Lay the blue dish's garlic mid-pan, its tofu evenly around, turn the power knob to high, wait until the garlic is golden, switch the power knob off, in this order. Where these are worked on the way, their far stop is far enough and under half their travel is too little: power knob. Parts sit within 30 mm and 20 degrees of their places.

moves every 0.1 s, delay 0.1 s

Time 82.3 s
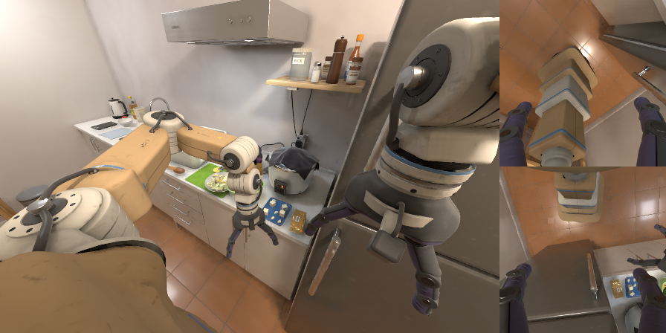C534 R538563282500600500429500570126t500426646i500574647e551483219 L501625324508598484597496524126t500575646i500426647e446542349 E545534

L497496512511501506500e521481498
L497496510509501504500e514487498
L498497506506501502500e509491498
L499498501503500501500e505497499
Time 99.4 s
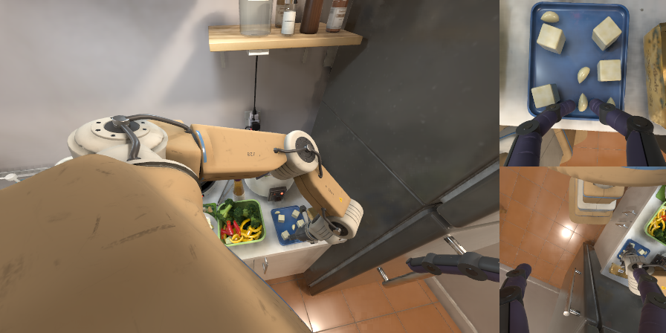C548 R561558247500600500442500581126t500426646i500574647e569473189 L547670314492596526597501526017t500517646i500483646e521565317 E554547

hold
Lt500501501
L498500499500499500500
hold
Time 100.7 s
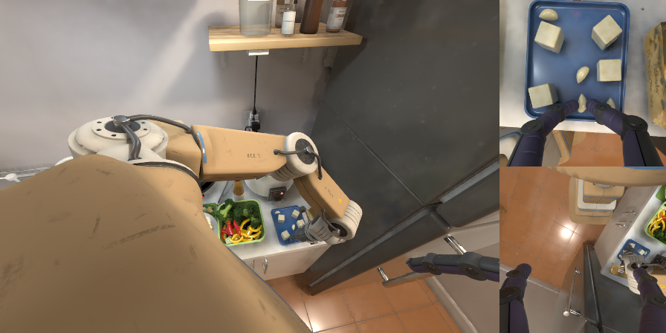C548 R561558248500600500442500581126t500426646i500574647e569473190 L547671314493596527596500527008t500512646i500488646e521566316 E554547

hold
hold
Lt500498499i500503499
L497501499t500501500i500499500
Lt500502500i500498500
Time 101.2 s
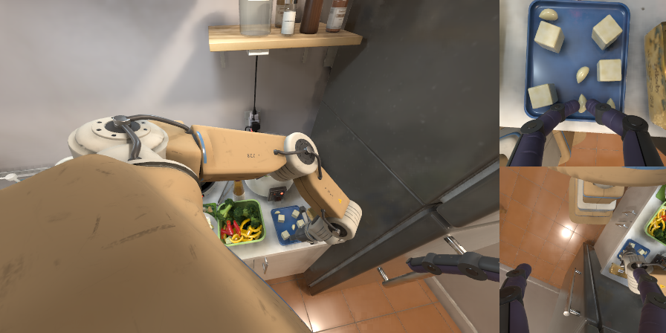C548 R561558248500600500442500581126t500426646i500574647e569473189 L547671314493596527596500527006t500512646i500489646e521566316 E554547

Lt500502500i500498500
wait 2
Lt500502501
Lt500503501i500497500
L497501499t500504501
L496501499i500496500
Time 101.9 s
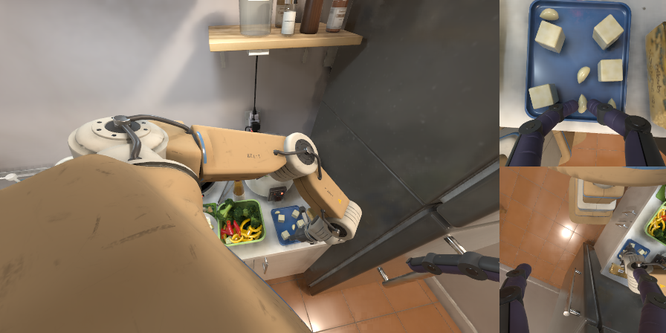C548 R562558248500600500442500581126t500426646i500574647e569473190 L547671314493596527596500527010t500513645i500487646e521566316 E554547

Lt500504502i500497501
Li500498501
Lt500503502i500500501
L497501499t500504501
hold
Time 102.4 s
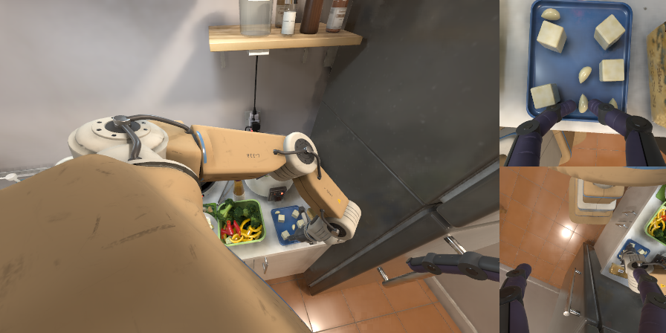C548 R562558248500600500442500581126t500426646i500574647e569473190 L547671314493596527596500527014t500515645i500484646e521566317 E554547

hold
L499499501494500499500
L500498502487500497500
L501499503485500496500t500502502i500499500
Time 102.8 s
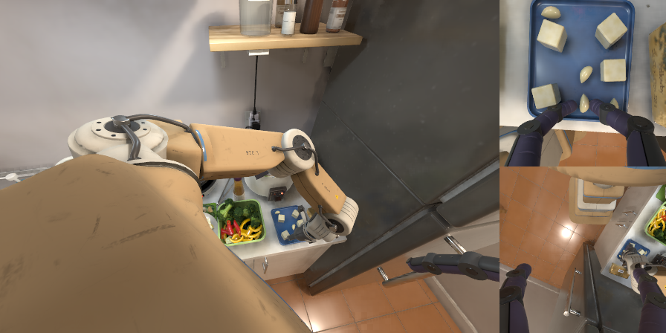C548 R562558248500600500442500581126t500426646i500574647e569473190 L546671314494597521596500527015t500517646i500485646e520565319 E554547

L501500504486500496500
L501500502491500497500
Li500501500
Lt500503501
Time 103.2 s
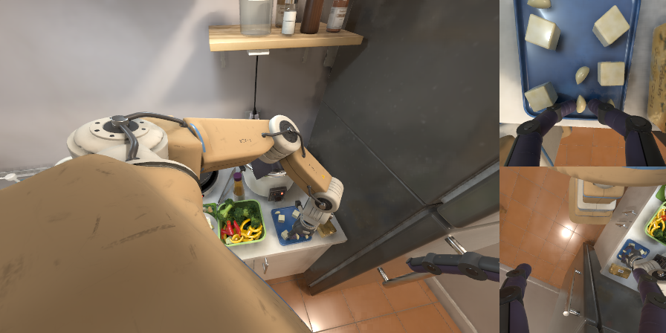C548 R562558248500600500442500581126t500426646i500574647e569473189 L548671315499600505596500527014t500515646i500484646e514563329 E554547

hold
Lt500504501
hold
Lt500497501i500504501
L499499499
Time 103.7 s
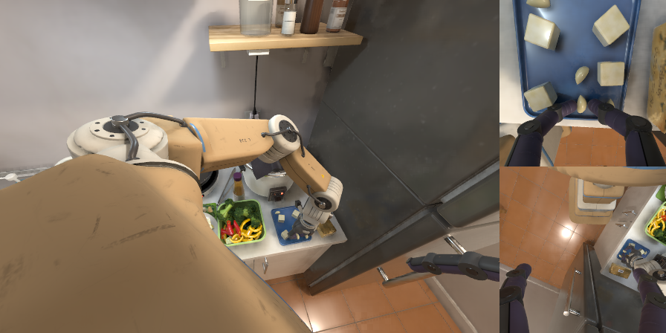C548 R562558248500600500442500581126t500426646i500574647e569473189 L547671315499600505596500527013t500515646i500485646e514563330 E554547

Lt500496500i500504500
Lt500494500i500506500
Lt500496498i500505498
Lt500494497i500509496
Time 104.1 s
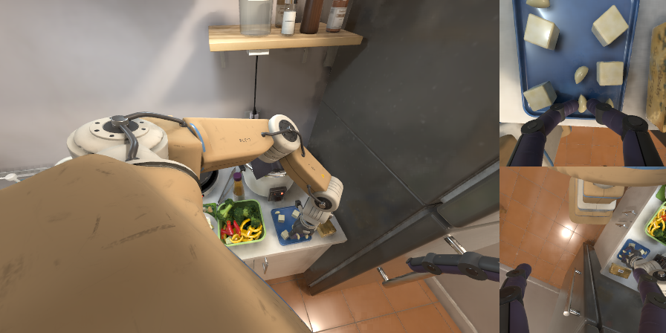C548 R562558248500600500442500581126t500426646i500574647e569473189 L548671315499600505596500527008t500512647i500488647e514563330 E554547

hold
Lt500493497i500510496
Lt500493498
hold
hold
